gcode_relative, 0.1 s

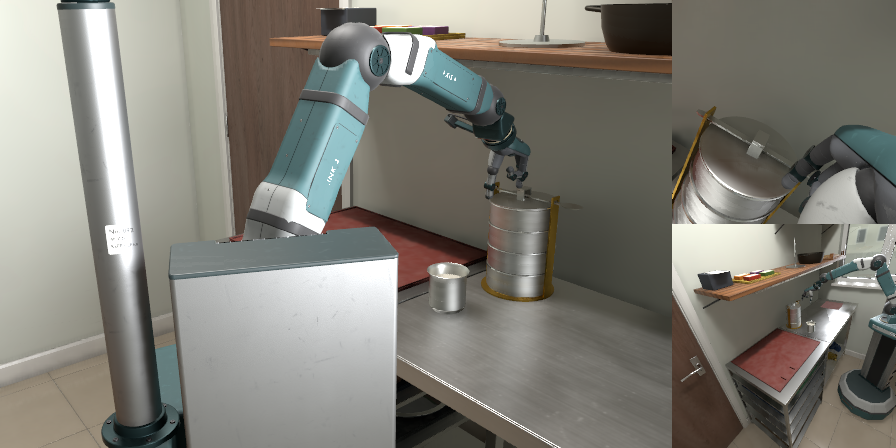R 446 -530 273, 22 -2 -97, 35 -93 10, 47, tips 15 4 125, 15 89 126, 6 43 74. Base. Camera -756 78 636, 93 -19 -32, -21 -98 -2

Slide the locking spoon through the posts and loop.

G91 G1 X-0.3 Y0.7 Z0.3 A0.0 B0.0 C0.0 S47.7
